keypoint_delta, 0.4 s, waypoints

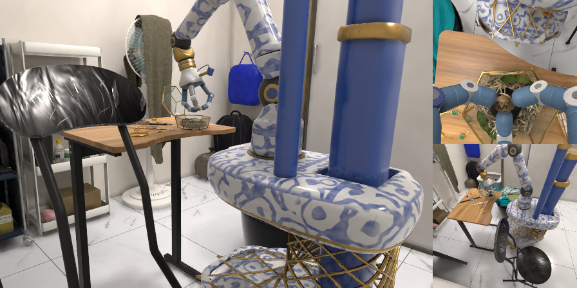R -57 123 1125, 28 95 -16, -88 18 -44, 19, tips 0 -19 132, 15 9 132, -14 8 132. Base. Camera 875, 0 21 98, 100 -2 0

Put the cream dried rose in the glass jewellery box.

R499501499487501492514496505t500503498i497497499m503499499 B500500500
